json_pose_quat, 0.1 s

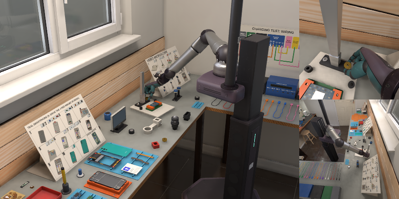R 644 25 41, -1 43 -90, 100 4 1, 10, tips 16 29 124, 15 64 125, 6 43 69, -10 40 61, -21 40 55. Base. Camera -903 1639 1053, 62 -66 -42, -73 -68 -1
{"arm": {"position": [0.644, 0.025, 0.041], "rotation": [0.158, -0.674, -0.704, -0.158], "gripper": 0.010, "thumb": [0.016, 0.029, 0.124], "index": [0.015, 0.064, 0.125], "middle": [0.006, 0.043, 0.069], "ring": [-0.010, 0.040, 0.061], "little": [-0.021, 0.040, 0.055]}, "base": [0.000, 0.000, 0.000]}

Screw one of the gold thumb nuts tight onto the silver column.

{"arm": {"position": [0.644, 0.025, 0.042], "rotation": [0.152, -0.701, -0.677, -0.166], "gripper": 0.000, "thumb": [0.018, 0.061, 0.111], "index": [0.021, 0.036, 0.113], "middle": [0.006, 0.043, 0.066], "ring": [-0.010, 0.040, 0.059], "little": [-0.021, 0.040, 0.053]}}
